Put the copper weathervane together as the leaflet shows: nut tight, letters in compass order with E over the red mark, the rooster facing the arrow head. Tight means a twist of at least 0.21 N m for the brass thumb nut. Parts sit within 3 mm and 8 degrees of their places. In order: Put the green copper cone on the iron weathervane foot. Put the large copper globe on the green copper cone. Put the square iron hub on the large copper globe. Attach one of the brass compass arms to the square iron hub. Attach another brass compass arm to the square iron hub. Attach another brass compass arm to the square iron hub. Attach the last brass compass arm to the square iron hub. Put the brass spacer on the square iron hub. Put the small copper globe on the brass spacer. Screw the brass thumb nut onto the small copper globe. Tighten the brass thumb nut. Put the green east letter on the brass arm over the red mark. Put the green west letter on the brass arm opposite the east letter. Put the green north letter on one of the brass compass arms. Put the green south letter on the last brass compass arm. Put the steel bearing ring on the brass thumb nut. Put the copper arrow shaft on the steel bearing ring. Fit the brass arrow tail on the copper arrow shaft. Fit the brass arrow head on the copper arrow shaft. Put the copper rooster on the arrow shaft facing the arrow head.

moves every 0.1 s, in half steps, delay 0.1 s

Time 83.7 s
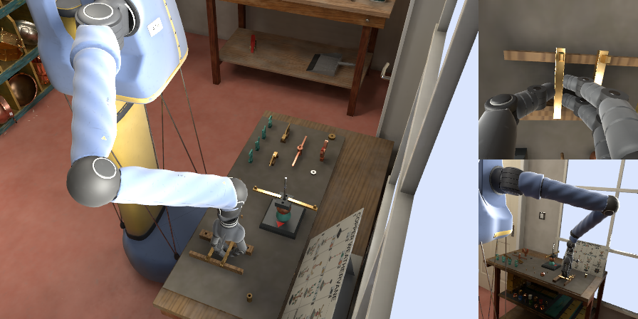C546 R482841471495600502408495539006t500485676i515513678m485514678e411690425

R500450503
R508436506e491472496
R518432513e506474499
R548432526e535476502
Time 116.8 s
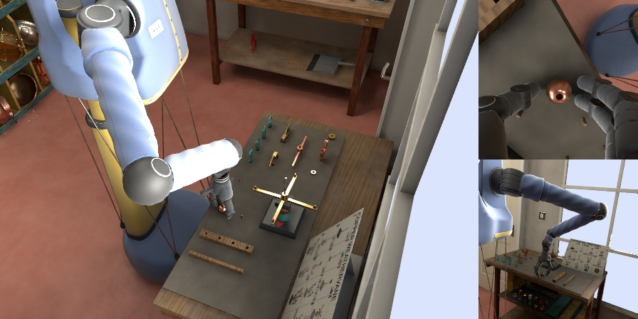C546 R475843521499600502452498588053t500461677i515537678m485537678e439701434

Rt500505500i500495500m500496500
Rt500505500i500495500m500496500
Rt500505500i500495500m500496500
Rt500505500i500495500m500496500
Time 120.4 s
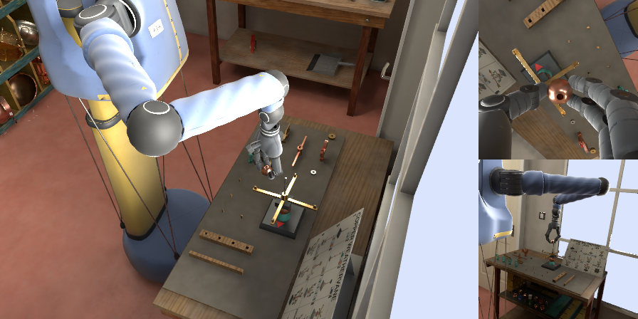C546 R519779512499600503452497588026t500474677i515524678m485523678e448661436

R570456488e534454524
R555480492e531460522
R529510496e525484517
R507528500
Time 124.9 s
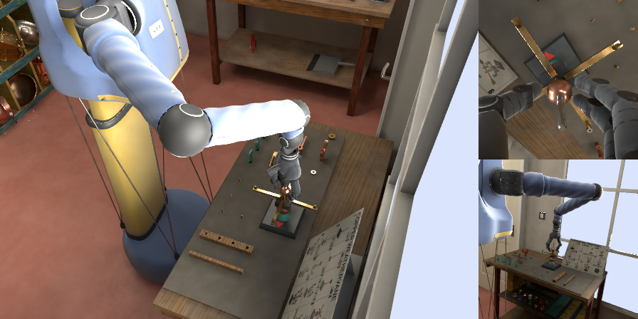C546 R533805510499600502452498588049t500463677i515535678m485534678e463669444

hold
R499474502
R499448504t500501499e491472496
R501422508500498500500t500501500i500499500m500499500e493456500
R507416517500494500500e499454504
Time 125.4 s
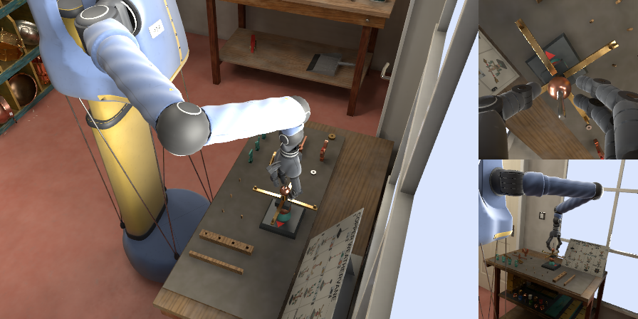C546 R533800510499600502452498588049t500463677i515535678m485535678e462666443

R526448547500482500500e534474524
R544490577499470502500e574496547
R553518591499464502500e593508563
R554524594500462500500
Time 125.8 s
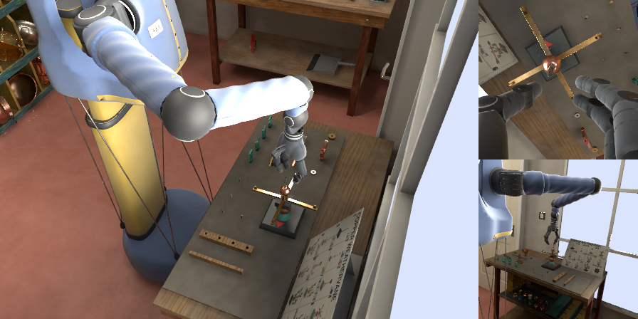C546 R538790519499600502441498581048t500464677i515535678m485534678e469660449

R551524592501462498500
R548524592501464498500
R548524592500464497500e577514571
R549524593500464497500e577510578
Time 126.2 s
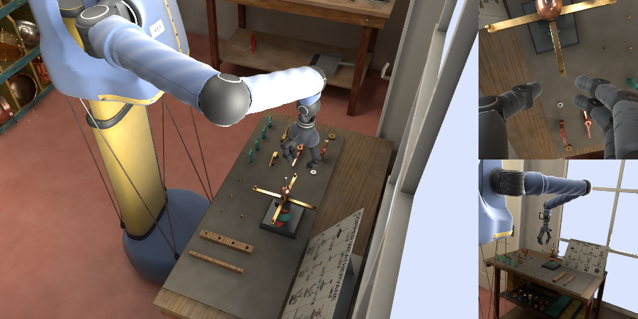C546 R549796539498600501421498562048t500464677i515535678m485534678e487663463

R551524594501462498500
R552526593501462498500
R552524593500464497500
R551524592500464497500
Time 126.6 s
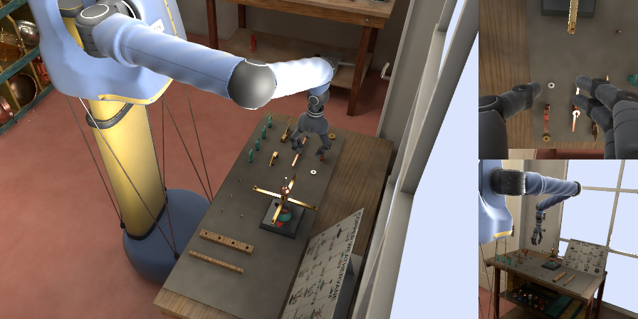C546 R560801559498600501407498537048t500464677i515535678m485534678e503665482

R549524593501464498500e556516588
R551524592501464498500e552514590
R551524592500464497500e550516596
R552524593500464497500e547516597
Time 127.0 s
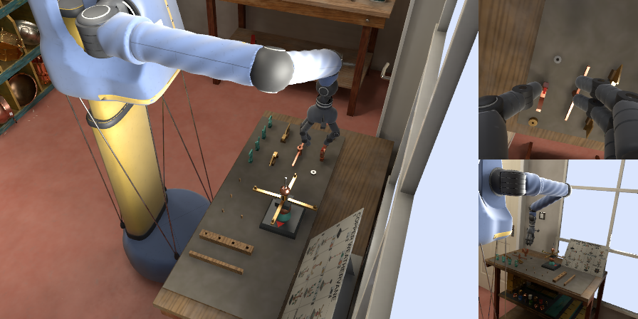C546 R571807578498600501401498511048t500464677i515535678m485534678e515669502

R552524593500462497500
R549526593500462497500
R549526593501464498500
R551526592501464498500
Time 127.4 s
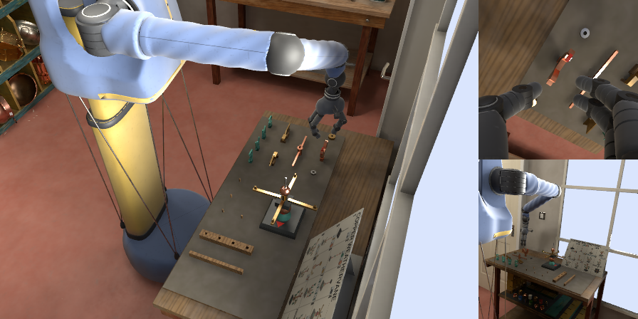C546 R581813598499600500401499483048t500464677i515535678m485534678e524672525

R548532588500464497500
R546540584501468496500e520550604
R536556567501474496500e509570582
R523568543500482497500e501576564
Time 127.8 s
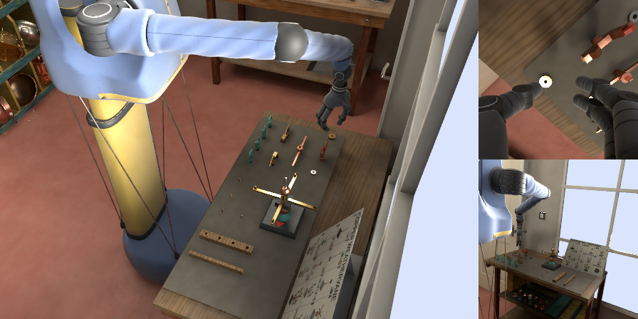C546 R592820617499600500409499458048t500464677i515535678m485534678e528679548

R509562521
R501548508501498498500e495554518
R497526500e494536501
Re497518498
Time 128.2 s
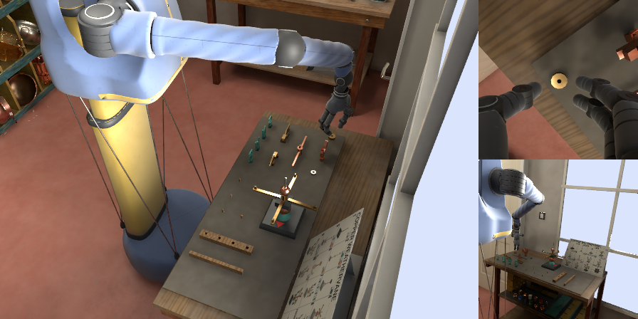C546 R595834624499600500413499451048t500464677i515535678m485534678e528692558

R498498499500500497500
hold
R499500502
R498516503
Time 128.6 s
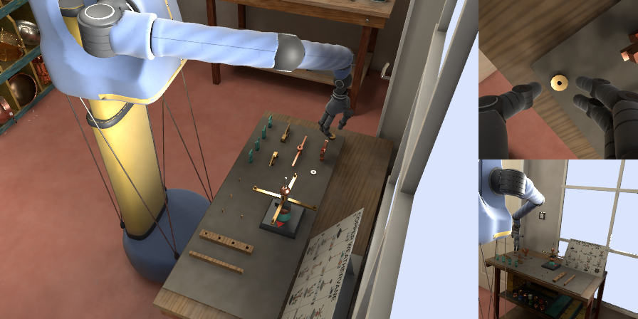C546 R595835623500600500413500450048t500464677i515535678m485534678e528693557

R495534504
R495540504
R498532503498500499500e495542518
R499518502
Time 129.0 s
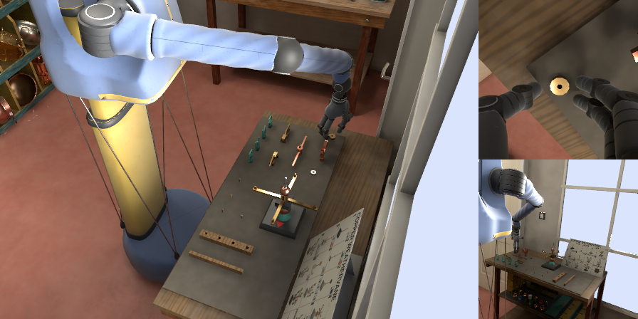C546 R595841624500600500413500451048t500464677i515535678m485534678e527698559

hold
hold
Rt500505500i500496501m500496501
hold
Rt500501499i500495500m500495500
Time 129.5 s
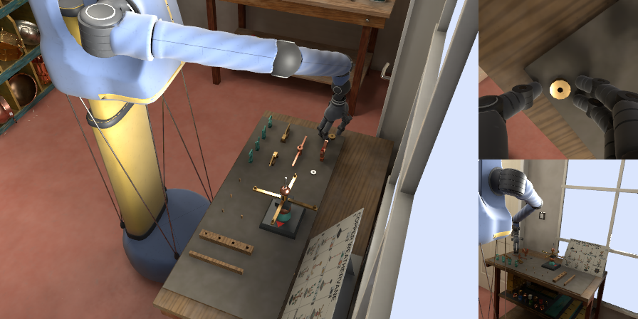C546 R595843624500600499413500451047t500464677i515534678m485534678e527701560

Rt500501499i500494499m500494499
Ri500493499m500493499
Rt500501500
Ri500495500
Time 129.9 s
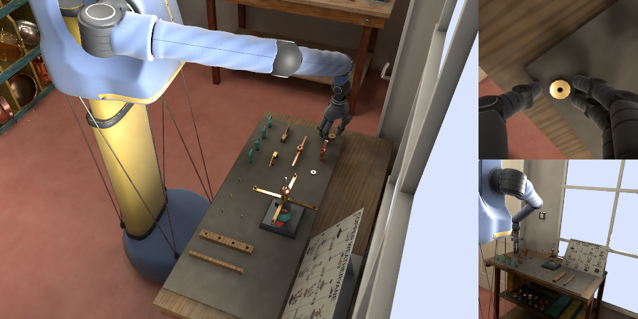C546 R595843624500600499413499450043t500464677i515529678m485531678e527701560

Ri500496500m500495500
Ri500496500m500495500
Ri500495500m500495500
Rm500494500
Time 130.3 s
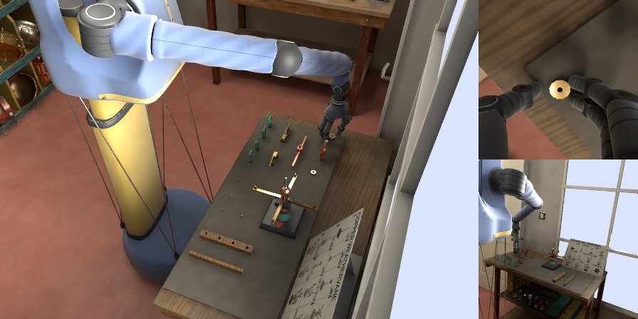C546 R595843624500600499413499450039t500464677i515524678m485528678e527701560

Ri500495500
Ri500501500m500494499
Rm500493499
hold
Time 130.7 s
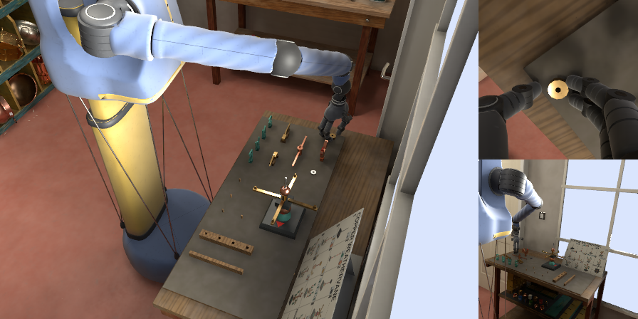C546 R595843624499600499413499450038t500464677i515521678m485527679e527701560

Rm500494500
hold
Rm500494500
Rm500493499
hold
Rm500492499
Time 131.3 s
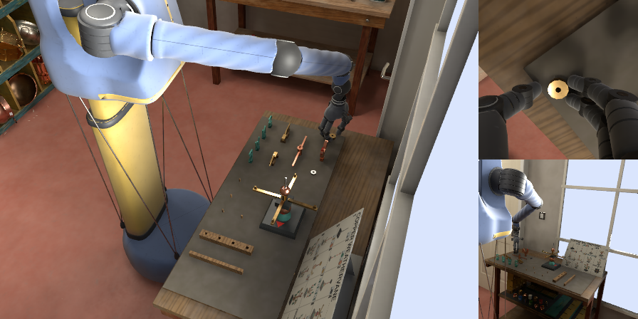C546 R595843624500600499413499450035t500464677i515523678m485521679e527701560

Rt500503499i500498499m500497499
Rt500508498i500495499m500494498
Rt500512497i500492498m500491497
Rt500513497i500492498m500490497
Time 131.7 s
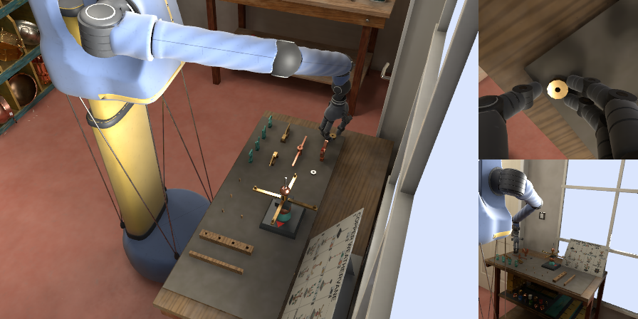C546 R595843624500600499413500450032t500465677i515520677m485518678e527701560

Rt500512497m500494498
hold
hold
Rt500509498i500500499m500501500
Rt500504499i500508501m500509501
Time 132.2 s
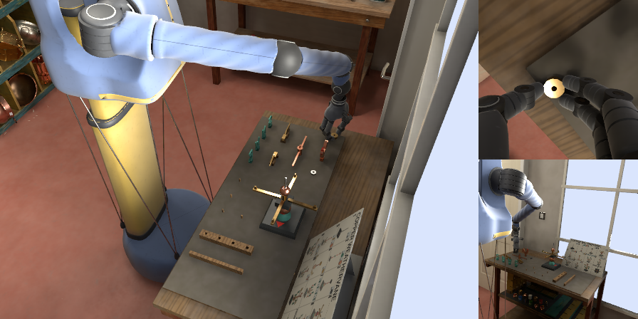C546 R595843624501600500413500450024t500467676i515515676m485512676e527701560

Rt500499500i500516502m500519502
Rt500497500i500518502m500521502
Rt500497500
Ri500509501m500510501
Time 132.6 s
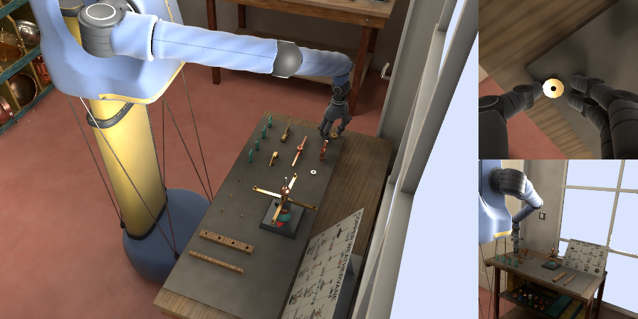C546 R595843624500600500413500450041t500465676i515529678m485528678e527701560

Rt500499500m500507500
Ri500504500
Rm500505500
hold
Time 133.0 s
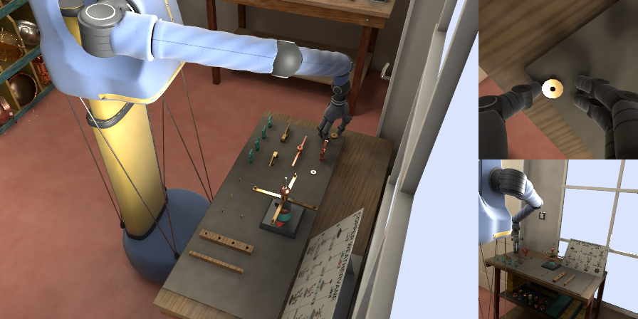C546 R595843624500600499413500451049t500464676i515535678m485536678e527701560

Ri500503501m500502501
Ri500502501m500501501
hold
R497486500i500501501m500500501
R497464500
R498454499i500499500m500498500
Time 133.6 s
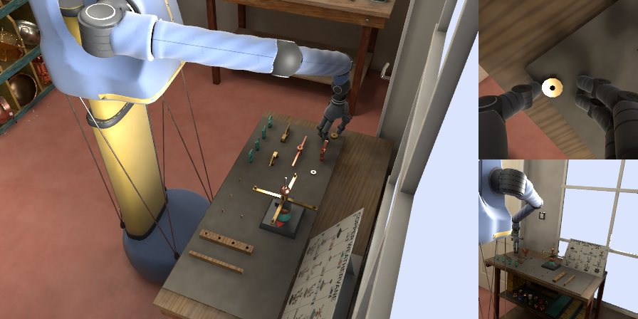C546 R595842624500600499413500451051t500464676i515537679m485537679e527700559

R498460499i500498499
R496474502m500498499
hold
R499496502i500499500
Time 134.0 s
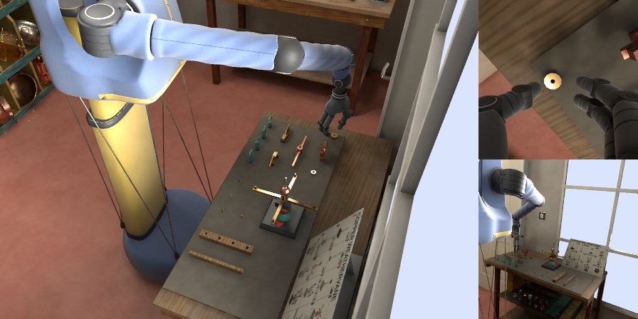C546 R595835624500600499413500451049t500464676i515535678m485535678e528695556

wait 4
R497498500
hold
R498498499500502500500
hold
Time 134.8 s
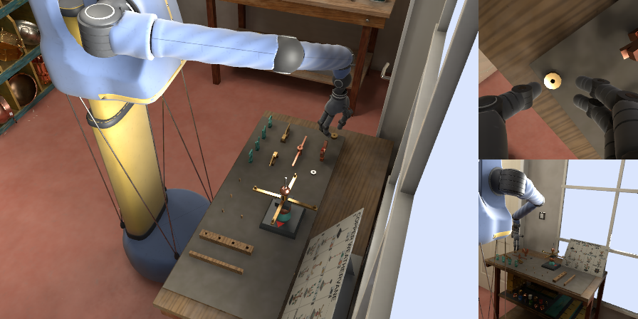C546 R595835624500600499413500451048t500464676i515534678m485534678e528695556

hold
R507516505
R516532509
R510540510
